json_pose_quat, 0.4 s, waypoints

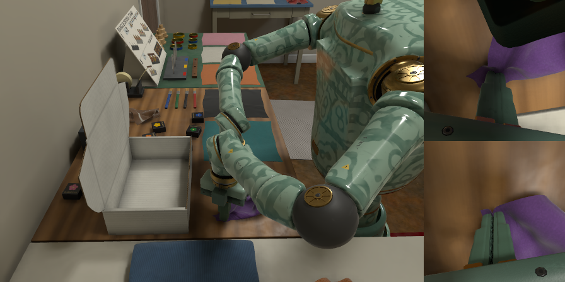R 413 89 14, 1 -1 -100, -98 -20 0, 1. L 433 204 14, 0 0 -100, -91 42 0, 0. Base. Camera 470 786 648, -1 -82 -57, -100 1 0
{"right": {"position": [0.413, 0.089, 0.014], "rotation": [0.001, 0.775, -0.631, 0.005], "gripper": 0.001}, "left": {"position": [0.433, 0.204, 0.014], "rotation": [0.001, 0.539, -0.842, -0.002], "gripper": 0.000}, "base": [0.000, 0.000, 0.000]}

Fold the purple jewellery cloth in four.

{"right": {"position": [0.414, 0.089, 0.013], "gripper": 0.000}, "left": {"position": [0.434, 0.205, 0.025], "rotation": [0.002, 0.554, -0.833, -0.003], "gripper": 0.014}}
